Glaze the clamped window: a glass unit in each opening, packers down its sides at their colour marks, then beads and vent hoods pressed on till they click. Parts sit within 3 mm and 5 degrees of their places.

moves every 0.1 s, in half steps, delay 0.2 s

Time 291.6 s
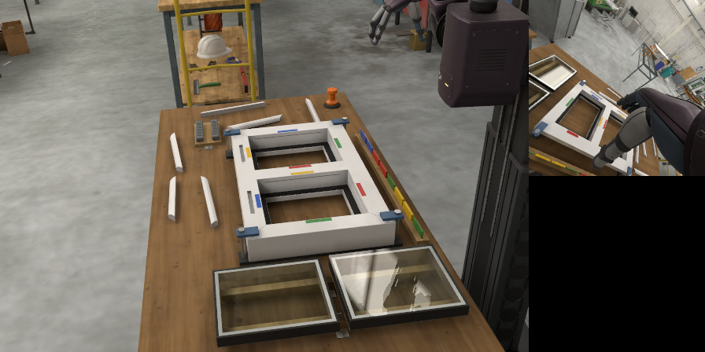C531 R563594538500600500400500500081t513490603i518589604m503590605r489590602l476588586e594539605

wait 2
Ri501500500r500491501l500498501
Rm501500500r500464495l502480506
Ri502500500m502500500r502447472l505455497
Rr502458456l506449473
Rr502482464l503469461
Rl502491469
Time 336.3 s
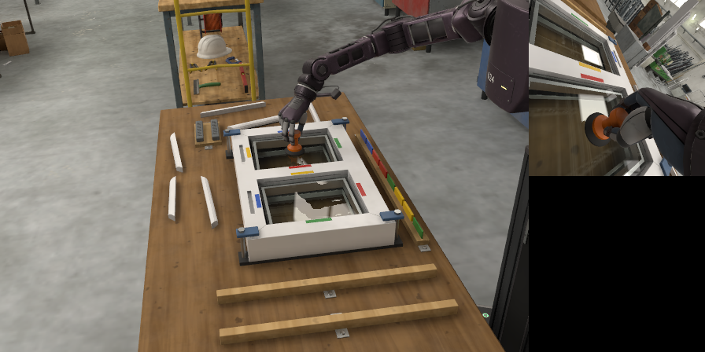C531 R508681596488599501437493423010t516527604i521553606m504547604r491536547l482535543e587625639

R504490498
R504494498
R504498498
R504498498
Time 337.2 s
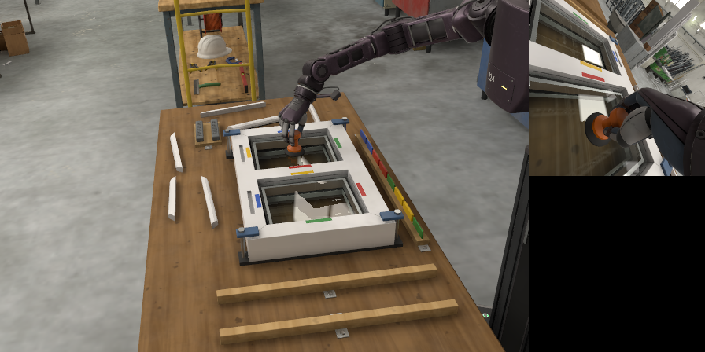C531 R508682596488599501438493422010t516527604i521552606m504547604r491536547l482535543e587625639

R502496513500498500500
R503496511
hold
R503498500t500535481m499482487
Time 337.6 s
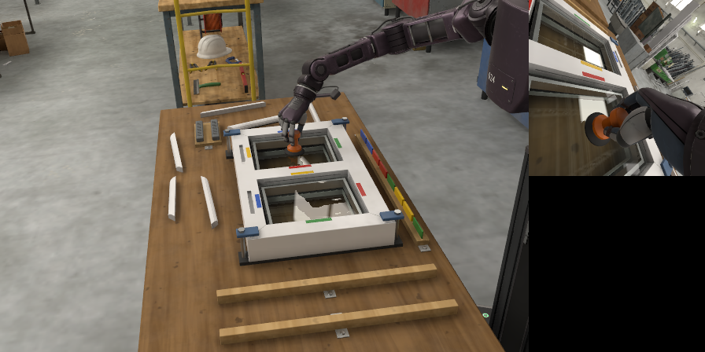C531 R508682597488599500439493421010t516527604i521553606m504547604r491536547l482535543e587625639

R504498496e494494500
R504498490
R505496486
hold
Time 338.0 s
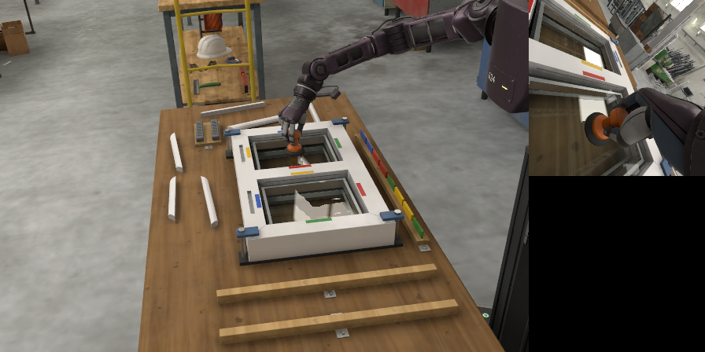C531 R508682597488599500439493421010t516527604i521552606m505547604r491536547l482535543e586625639

R505496488
hold
hold
R504496490
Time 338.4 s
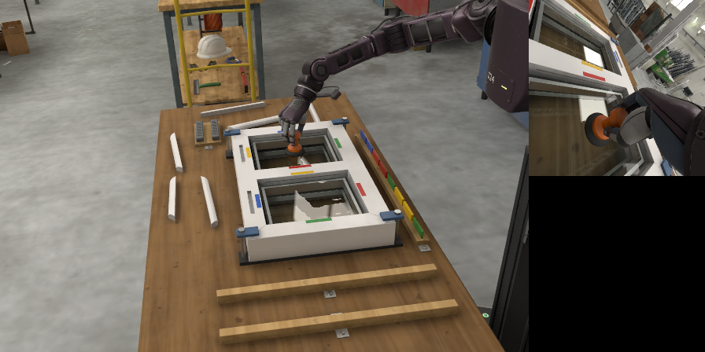C531 R508682597488599501439493421010t516526604i521552606m505547604r491536547l482535543e586625639

R502494489
hold
hold
hold
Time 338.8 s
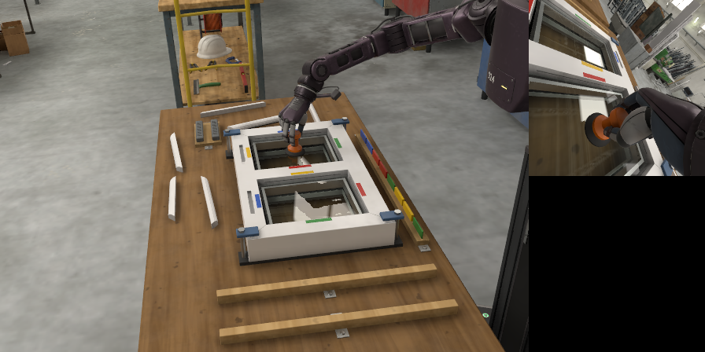C531 R508682596488599501439494421010t516526604i521552606m505547604r491536547l482535543e586625638

R501502496499500492500
R500508497500500482500
R500512494507500474500
R500514494517500472500
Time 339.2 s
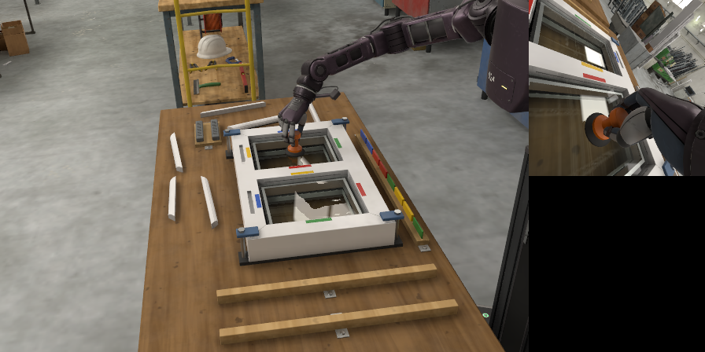C531 R508682596495600501438498421011t516526604i521552606m505547603r491536547l482535543e584625637

R499516492525500472500
R499518492531500471500t499537481i495475487m499483490
R498516487531500471500
R498516487532500473500
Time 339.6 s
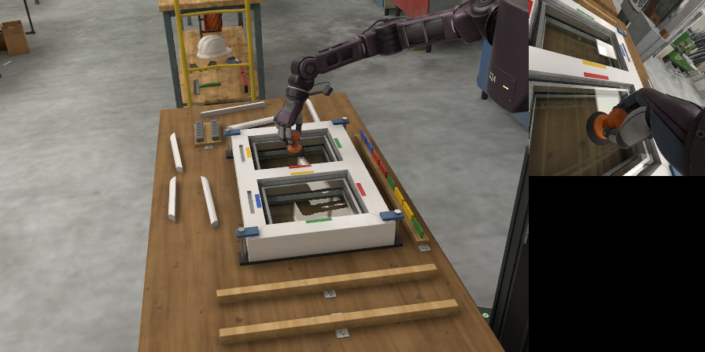C531 R507682595510598515439519423012t516524604i521551605m505547602r491536547l482535543e577623631

R498516487528498474500t499539480i495477489m499485492
R501516490524498479500
R504518496517500483500t503541478i495479491m499486494
hold
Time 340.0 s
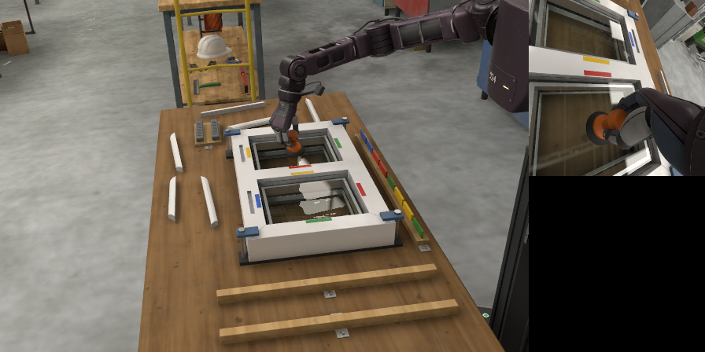C531 R506681593520594529442535426011t516524604i521550605m505546602r491536547l482535543e569622623

R510520504
hold
hold
Rt500535483i494481492m499488494
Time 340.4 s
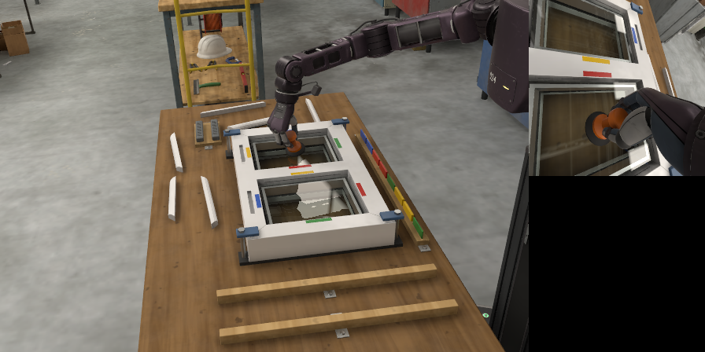C531 R506681593523592531442538428011t518525603i522551605m505546603r491536547l482535543e568621621

Rt499532486i495483493m499490495
Rt500528488i496484494m500492496
Rt501526490i497485494m502494497
R506514502t500525491i496486495m501494497
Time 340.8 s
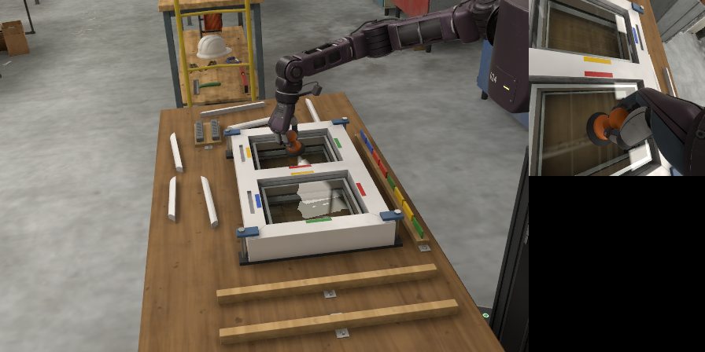C531 R506681593523592531443538428011t516525603i522551605m504545603r491536547l482535543e568621621

R507506501t499524492m501495498
R507496501t498523492i497486495
R507486501t498521493i497486495
R507464501499500499500t498519493i496484494e504480514
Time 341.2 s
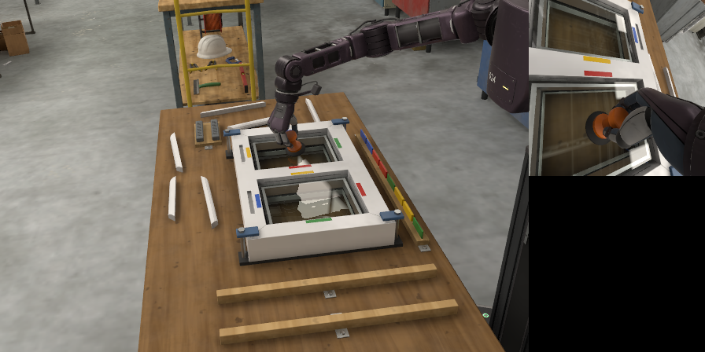C531 R506680593524592532443540428011t516526604i522553606m505547604r491536547l482535543e568621622

R506444500492500506500i496485495m500492496e509464529
R509450502477500517500e531472552
R509464508463500529500t500519494m500493496e556498566
R514474526455510535500
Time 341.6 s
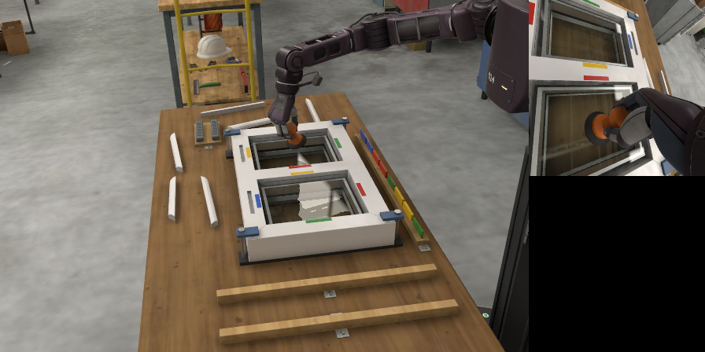C531 R507672594520595526442532426011t516526604i522553606m505547604r491536547l482535543e571616627

R520474547461522535500
R531482576475538526500
R540490597488552513500m499492495
R543496608496560504500
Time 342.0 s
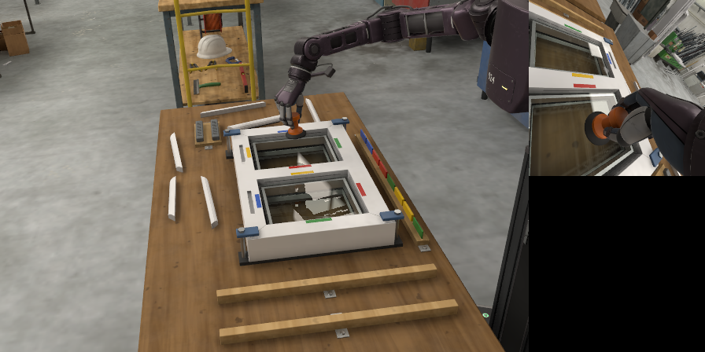C531 R510668602499600500428499431012t516526604i522553606m505547604r491536547l482535543e587616642

R542498609499562501500
R541500611500562500500
R541500611500562500500
R542498612500564500500
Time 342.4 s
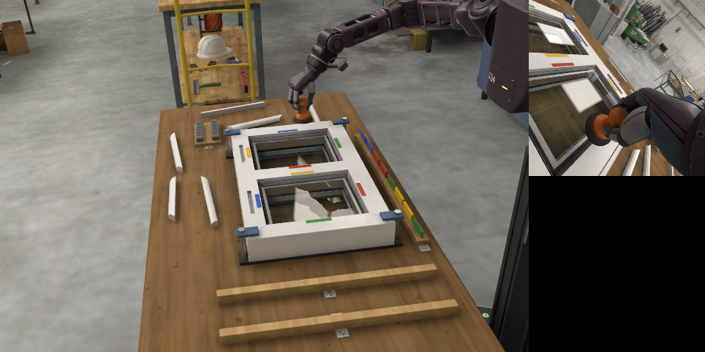C531 R518667624496600499406496466011t516526604i522553606m504547604r491536547l482535543e602608652

R542498609500562500500
R542498612500564500500
R542498612500564500500t501519493
R541498611500562500500
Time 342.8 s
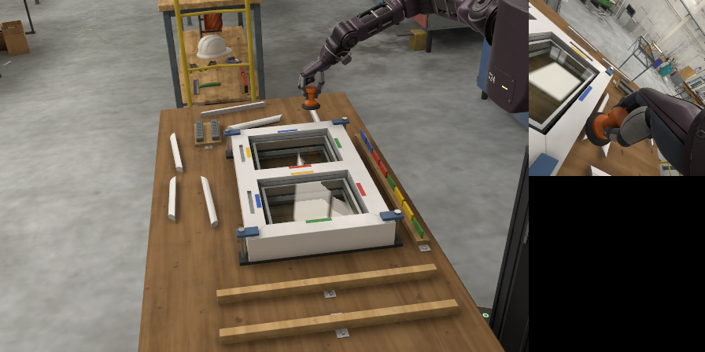C531 R526667647496600500400496509011t516526604i522553606m504547604r491536547l482535543e613600656

R541500611500562500500
R539500610500562500500
R541498611500564500500
R541498611501564499500
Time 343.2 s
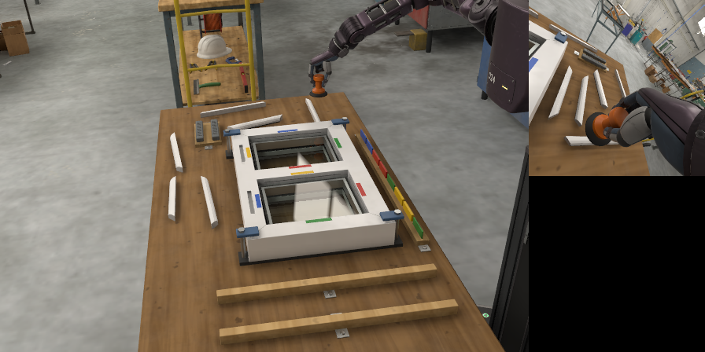C531 R534668669496600501413496549011t516526604i522553606m504547604r491536547l482535543e617596657

R542500612501564499500
R541506611500562500500t502518493
R537518605500560500500
R527550581500546500500
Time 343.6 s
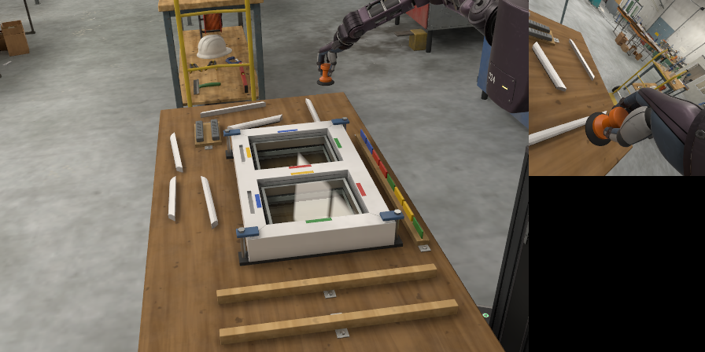C531 R542668692498600503442497581011t516526604i522553606m504547604r491536547l482535543e617596657

R517578550501530499500
R508588521501514499500
R503582503
R500572494
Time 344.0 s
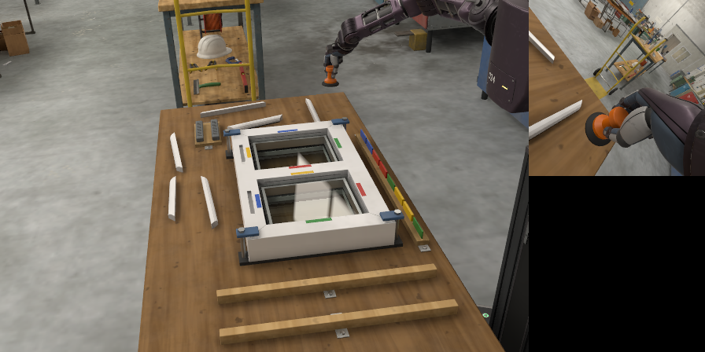C531 R546683705499600503463497593011t516526604i522553606m504547604r491536547l482535543e611606655

R500558494
R500534497e482520487
hold
R500498497
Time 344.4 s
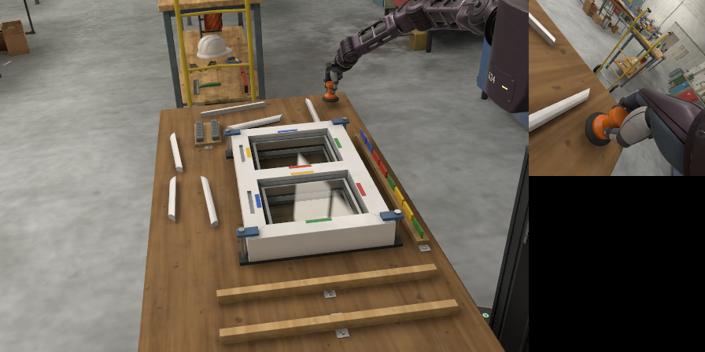C531 R546693705499600503463497593011t516526604i522553606m504547604r491536547l482535543e606614652

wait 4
R500498497
hold
hold
R500498497
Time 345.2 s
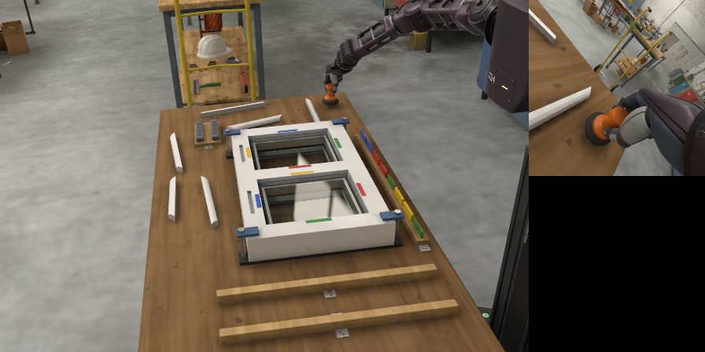C531 R546693705499600503463497593011t516526604i522553606m504547604r491536547l482535543e605614652

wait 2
R501464496
R500426494497498500500
R498386487496494499500
R492378469496486499500
